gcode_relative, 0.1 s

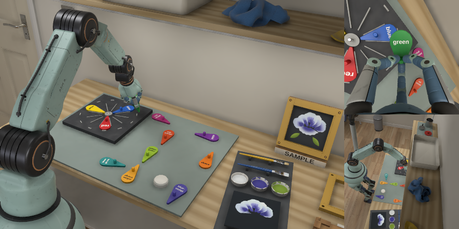R 630 119 107, 42 7 -91, 32 -95 8, 8, tips 0 -13 145, 10 5 145, -10 5 144. Base. Camera -472 -698 912, 73 42 -54, 50 -86 1

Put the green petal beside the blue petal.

G91 G1 X2.2 Y25.5 Z-1.5 A1.3 B3.7 C-3.0 S0.0
